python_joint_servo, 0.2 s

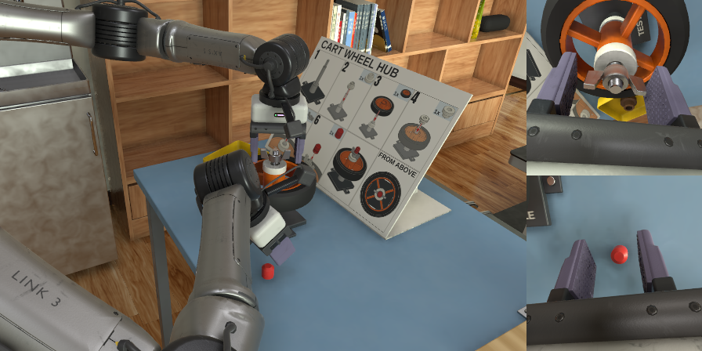R joints 45 44 -63 115 -146 79 58, 516 -190 65, 50 5 -86, 10 -100 0, 44. L joints 78 1 -82 62 -104 92 -60, 599 -55 148, 0 0 -100, -87 49 0, 68. Torso joints 383. Base. Camera 187 -688 556, 45 73 -52, 86 -50 4
right.servo_j([0.781, 0.767, -1.105, 2.015, -2.554, 1.386, 1.008])
right.gripper.move(0.044)
left.servo_j([1.368, 0.019, -1.425, 1.076, -1.815, 1.599, -1.043])
left.gripper.move(0.068)
torso.move(0.383)
base.move(0.000, 0.000, 0.000)

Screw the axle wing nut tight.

left.servo_j([1.368, 0.019, -1.424, 1.077, -1.815, 1.600, -1.039])
